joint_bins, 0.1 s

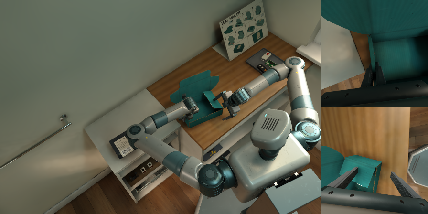R joints 86 37 -95 136 -121 82 11, 505 -95 81, 38 16 -91, -92 1 -38, 123. L joints 79 33 -92 117 -115 85 -95, 567 116 17, 23 -1 -97, 0 -100 1, 9. Torso joints 689. Base. Camera -187 477 1455, 53 -15 -84, -39 -92 -9

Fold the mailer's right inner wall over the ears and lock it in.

129 127 129 119 133 125 120 246 128 128 128 128 128 128 128 13 128 128 128 128
